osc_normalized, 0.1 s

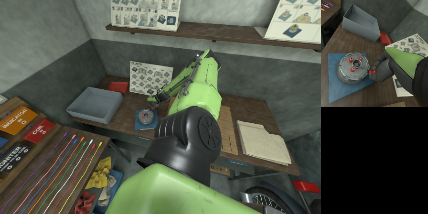R 346 -516 140, -1 1 -100, 97 -25 -1, 4, tips 15 33 124, 16 61 125, 6 44 66, -10 41 60. Base. Head -66 52. Camera 80 -69 805, 25 -56 -79, -91 -41 0

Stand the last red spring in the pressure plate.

[0.045, 0.034, 0.038, -0.001, -0.002, -0.007, 1.00, 0.000, 0.000, 0.000, 0.000, 0.000, 0.000, 0.000, 0.000, 0.000, 0.000, 0.000, 0.000, 0.000, 0.000, 0.000, 0.000, 0.000]
